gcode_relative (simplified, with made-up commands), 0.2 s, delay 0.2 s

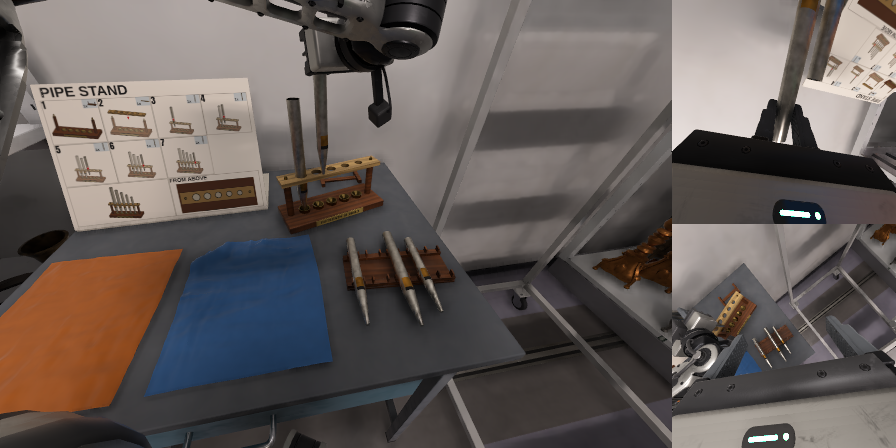R 427 -111 1279, 57 0 -82, 0 -100 0, 110. L 550 189 1144, 68 67 -30, -70 71 1, 21. Base. Camera 121 26 1193, 73 23 -64, 30 -95 0

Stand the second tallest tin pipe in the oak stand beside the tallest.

T2 G91 G1 X4.3 Y4.7 Z-1.7 A-0.1 B-0.1 C-0.1 S17.2
